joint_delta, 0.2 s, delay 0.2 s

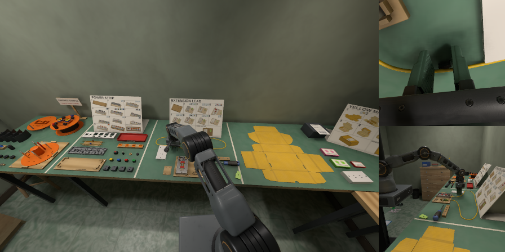R joints -23 65 58 0 57 37, 613 232 29, 0 0 -100, 25 97 0, 27. Torso joints 508. Base. Camera 24 162 745, 75 -4 -65, -6 -100 0

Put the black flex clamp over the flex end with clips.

R503530466502509495500 B500500500
